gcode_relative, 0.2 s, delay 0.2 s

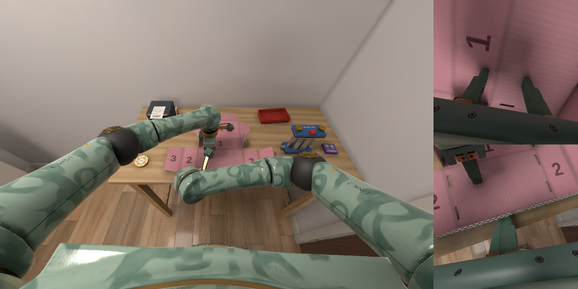R 382 21 874, 54 -24 -81, -12 -97 21, 0. L 526 45 835, 0 0 -100, -100 -1 0, 54. Base. Head 2 53. Camera 124 3 1409, 60 2 -80, 4 -100 0

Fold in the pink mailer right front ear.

T1 G91 G1 X-8.0 Y-20.3 Z7.3 A-1.4 B4.1 C10.2 S8.0
